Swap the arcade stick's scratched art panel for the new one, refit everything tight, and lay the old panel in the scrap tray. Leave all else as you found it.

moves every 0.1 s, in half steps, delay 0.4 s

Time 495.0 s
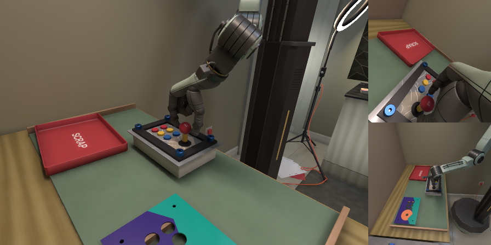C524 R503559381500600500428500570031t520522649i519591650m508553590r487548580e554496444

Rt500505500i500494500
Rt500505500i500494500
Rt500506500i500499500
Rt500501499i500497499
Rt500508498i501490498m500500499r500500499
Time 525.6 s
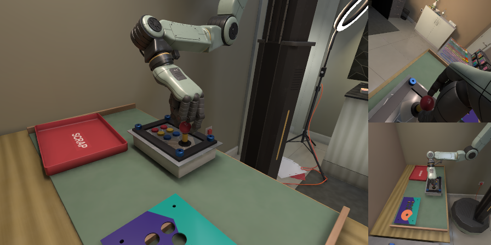C524 R503559380500600501557500418023t521528648i520585650m509553578r487550570e539501463

R500502500498566502500m500500503
R500500500498560502500m500500503r500500502
R500500500500556502500
R500502500500556500500
R500502500500556500500i500499500
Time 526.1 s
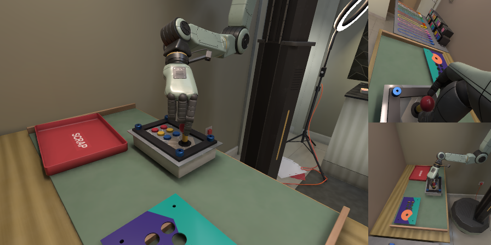C524 R503559381500600500492500400024t520527648i519586650m508552588r487548579e554508476

R500500500500554502500
R502500500500554502500
R502502500500554500500
R500500500500556500500
R500500500502556500500
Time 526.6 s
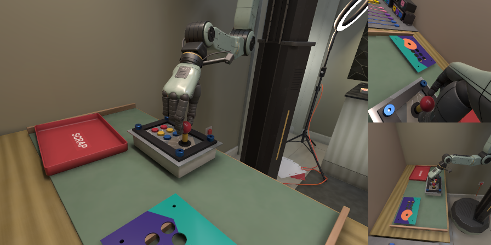C524 R503559381500600500446500416024t520527648i519586650m508552589r487548579e561509481

R500500498502558500500
R500500500502560500500
R500500498500564500500
R502502500500568500500
R500500500502570500500
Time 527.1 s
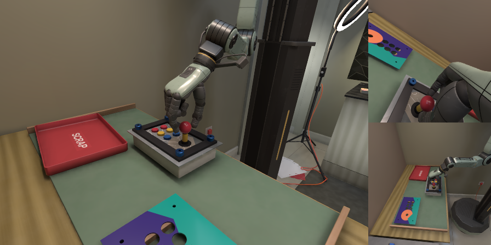C524 R503559381500600500408500461023t520527648i520586650m508552589r487548579e562509477

R500500498502576500500
R500500498502582500500
R500500500502580498500
R500500500502570498500
R500498500502552498500
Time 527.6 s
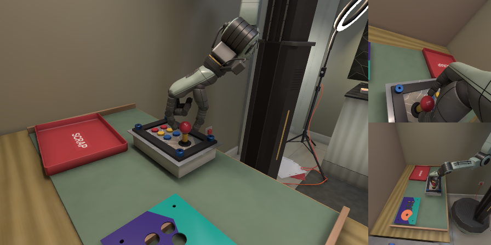C524 R503559381500600499402500521023t520527648i520586650m508552589r487548579e559504461

R500498500502526498500
R500500502
hold
hold
hold
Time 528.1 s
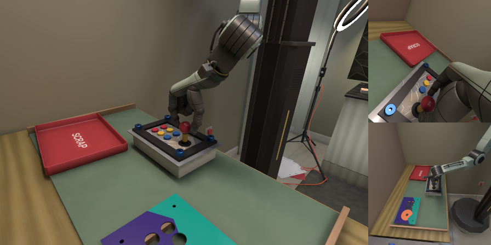C524 R503559381500600500428500570023t520527648i520586650m508552589r487548579e554496445

R500500500500498500500i500498500
R500500500500496500500t500504500i501495500
R502500500500494500500
R500500500500490500500t500504500i501495500
R500500500500478500500t500503500i500495500
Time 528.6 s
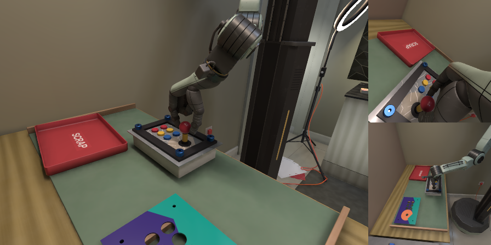C524 R503559381500600500428500569023t520527648i520586650m508552589r487548579e554496445

R500500500500466500500t500503500i500495500
R500500500500446500500t500499500i500499500
R500500500498428500500t500504499i501494498m500500499r500500499
R502500502498422500500t501510498i502488497m500500496r500500497
R502500502498422500500t501515497i502484496r500500496
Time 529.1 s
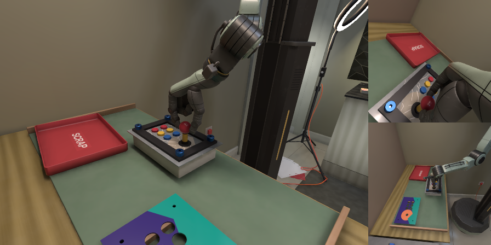C524 R503559381500600500417500556016t520531649i520580651m508552590r487548579e555499449

R500500500498424500500t500513497m500500496
R500498500498430500500t500514497i502484496m500500496r500500497
R500498500498434500500m500500496r500500497
R500500500498436500500m500500496r500500497
R500500502498440500500m500500496r500501497
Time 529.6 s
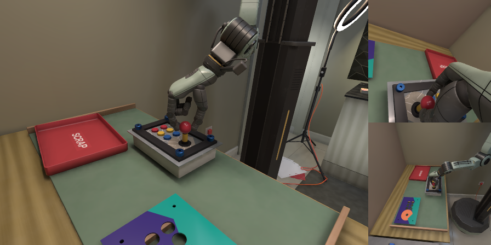C524 R503559381500600501402501480014t520532648i520579650m508552585r487548576e560507470

R500500502498446500500m500500496r500501497
R500500500498446500500
R500500500500446500500m500501497r500501497
R500498500500448498500
R498500500498446498500
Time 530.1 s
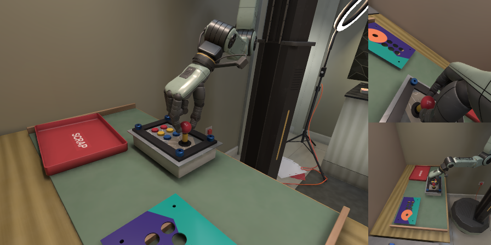C524 R503559381500600500425500433014t520532648i520579650m508552579r487549571e562509480

R498500500498446500500m500501499r499502499
R500498502500446500500
R500500500500442498500
R498500500500438498500
R498500500500438500500
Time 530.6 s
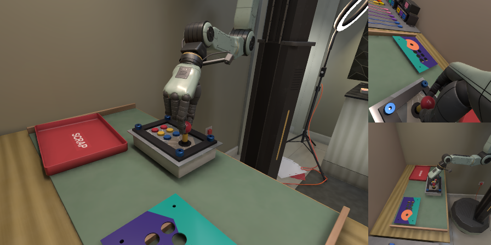C524 R503559380500600500469500405015t520532649i520579650m508553576r487551568e559509480

R498500500500434500500
R500500500502426500500
R498500500502422498500
R498500500502416498500
R498500500502414500500
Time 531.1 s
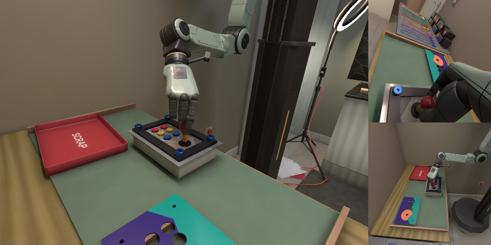C524 R503559381499600499534500406015t520532649i520579650m508554576r486552568e548506472

R498500500502414500500
R498500498502414498500
R498500498502416498500
R498500498502426500500
R500500498502442502500
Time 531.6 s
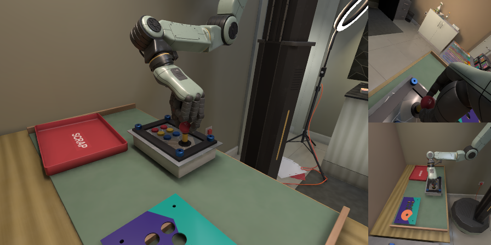C524 R503559381499600499592500460015t520532649i520579650m508554576r486552568e532495454

R500498498502468502500
hold
hold
R500500500502502500500t499512497i502486496
R500500498502506500500t499506499i501494499
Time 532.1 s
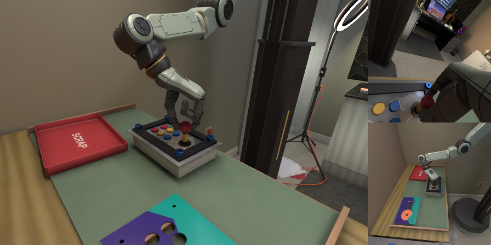C524 R503559381500600499600500509015t521533649i520579650m508554576r486552568e525482439

R500500498502512500500t501500500i500501500
R500500500500522500500t501499500
R500500500500542502500t500499500
R500500500502562500500t500499500i500501500
R500500502500576500500t500498500i500501500
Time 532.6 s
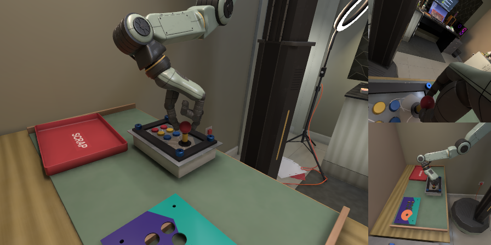C524 R503559381500600500600500503017t521531649i521580651m508554576r486552568e525482439

R500500502500584500500t500495500i499506500m500499502r500499502
R502502502500586500500t500495499i499506499m500499507r500498506
R500502502498586500500t499497500i499504500m500498509
R500502502498584502500t499500500m500499509r500499507
R502500500500580502500i500499500m500500507r501499506
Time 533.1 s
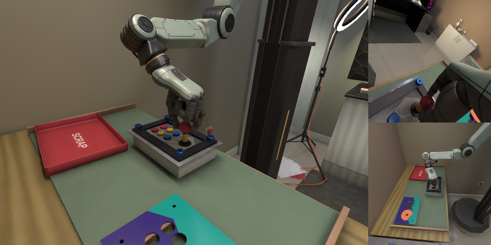C524 R503559380500600501585500448021t521529649i520583651m508554576r486552568e532495455

R502500500500574500500m500500503r501499505
R500502500498570500500m500500503
R500502502500566502500m500500502r500499502
R500502502500560502500
R500502500500556502500
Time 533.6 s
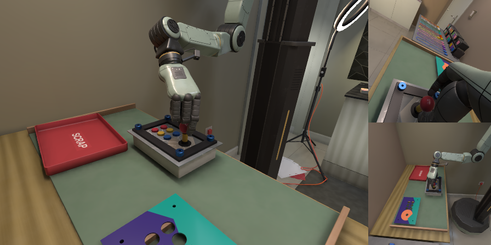C524 R503558380501600500517500401024t520526649i520586650m508552588r487549578e549506472

R500502500500556502500
R500500500500556502500
R500500500500554502500
R502502500500554502500
R502502498500554500500
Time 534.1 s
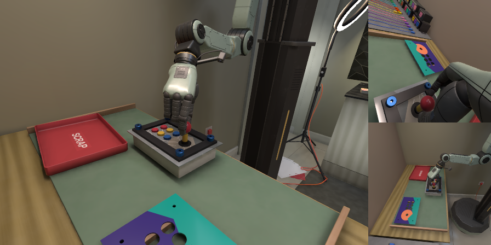C524 R503559381501600500465500406024t520526649i520586650m508552590r487548580e559509480

R500500498500556500500
R500500500502558500500
R500500500502558500500
R500500500500558500500
R500500498500562500500
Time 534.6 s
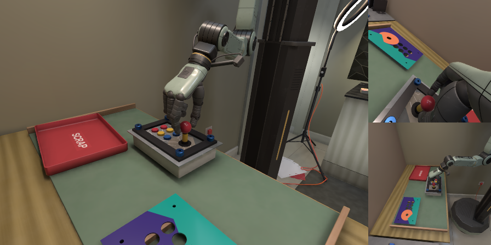C524 R503559381500600500422500437024t520526649i520586650m508552590r487548580e562509480

R502500500502568500500
R500500498502572500500
R500500498502576500500
R500500500502582500500
R500500500502580498500
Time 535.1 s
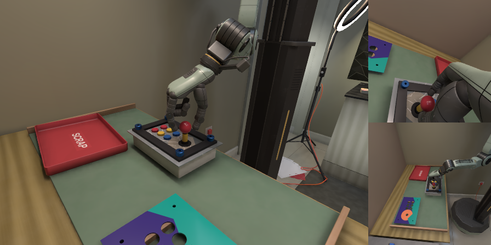C524 R503559381500600499400500492024t520526649i520586650m508552590r487548580e560507469

R500500500502572498500
R500498500502554498500
R500498500502526498500
hold
hold
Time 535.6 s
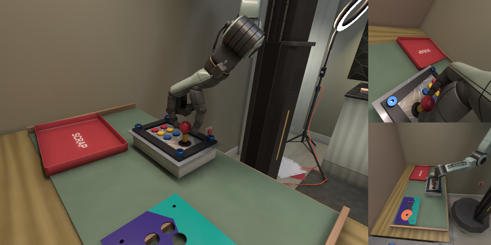C524 R503559381499600499421500561024t520526649i520586650m508552590r487548580e555498448

hold
R500502500500496500500t499503500i500497500
Rt500505500i501495500
R502500500500494500500t500505500i501495500
R500498500500490500500t500505500i500495500
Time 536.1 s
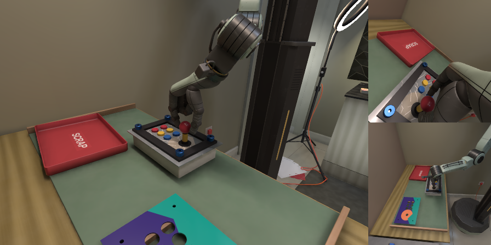C524 R503559381500600500428500569024t520526649i520586650m508552590r487548580e553496444

R500500502500478500500t500504500i500495500
R500500500500466500500t500499500i500495500
R500500500500446500500t500505499i501495499m500500499r500500499
R500500500498428500500t500511497i501490497m500500497r500500497
R502500502498422500500t501516496i503485496m500499496r500500496
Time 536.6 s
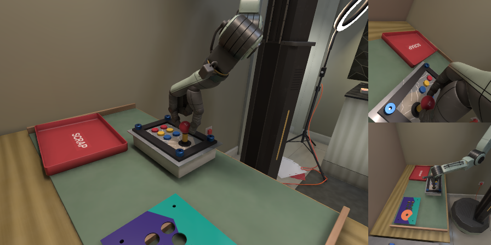C524 R503559381500600500421500562016t520532649i520581650m508552590r487548580e555498447

R502500502498422500500i502486496m500500496
R500500500498424500500t500515496i502485496m500500496r500500496
R500498500498430500500m500500496
R500498502498434500500m500500496r500500497
R500500500498436500500m500500496r500501497
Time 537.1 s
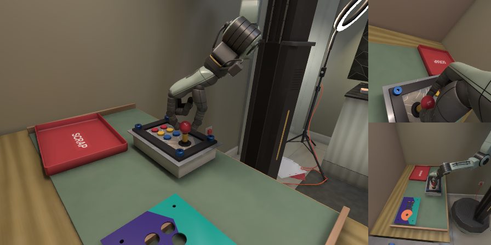C524 R503559381500600501400500501013t520533648i521579650m508552586r487548576e560506466

R500498500498440500500
R498498500498446500500m500500496r500501497
R498500500498448500500
R500498500500446500500m500501497r500501497
R498498500500446498500
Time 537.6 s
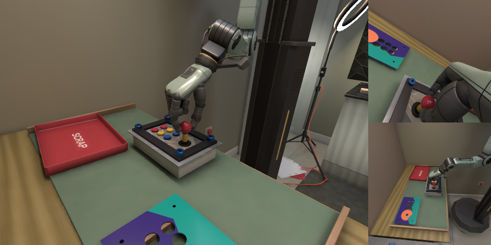C524 R503559381500600500422500437014t520533648i520579650m509552580r487549571e562509479

R498498500498446498500
R498498500498446500500m500501499r500502499
R498498500500446500500
R498498500500442498500
R498500500500440498500
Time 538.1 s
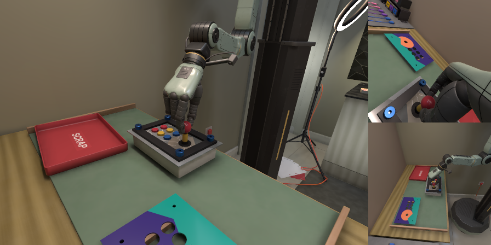C524 R503559381500600500459500409014t520533648i520579650m509553576r487550568e560509481

R498498500502438498500
R498498498502432498500
R498500498500426498500
R498498500500422498500
R500498498502416500500
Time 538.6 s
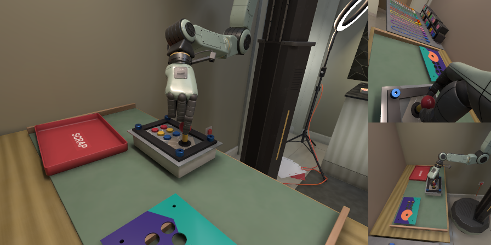C524 R503559381499600500514500401015t520533648i520579650m509554576r487552567e551507474

R500498498502412500500
R498498498502414498500
R498498498502414498500
R500498498502418500500
R500498498504426500500
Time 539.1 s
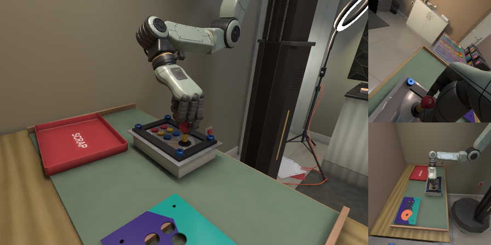C524 R503559381499600499584500446015t520533648i520579650m509554576r487552567e535498458

R500498498504442500500
R500498498502468500500
hold
hold
R500498498502502500500t498514497
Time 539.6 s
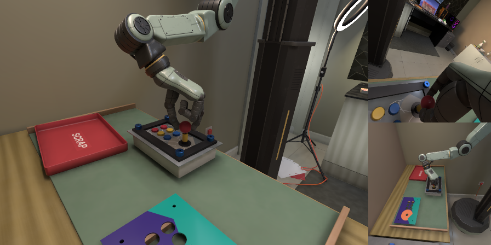C524 R503559381500600499600500506015t521533648i520579650m509554576r487552567e525483439

R500498498502506500500t499506499i501494499
R500498498500512500500t501500500i500501500
R500498498500522500500t501499500
R500500500500542500500t500499500
R500500502502562500500i500501500
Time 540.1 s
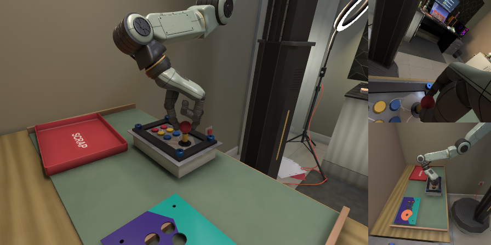C524 R503559381500600500600500507015t520532649i520579650m509554576r487552567e525482439

R502500502500576500500t500498500i500501500
R500500502500584500500t500495500i499505500m500499502r500499502
R502500502500586500500t500495500m500499507r500498506
R502500502498586500500t499497500m500499510
R502502502498584500500i500501500m500499509r500499506
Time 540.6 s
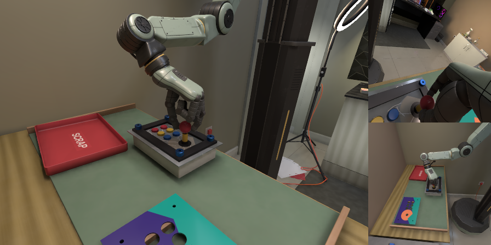C524 R503559380500600500593500462019t520530649i520582650m509554576r487552567e530492451

R500502500500580500500m499500507r500499506
R500502500500574502500t500501500m499500503r500499506
R500502500500570502500m499500503r500499504
R500502502500566502500m500500502
R502500500500560502500
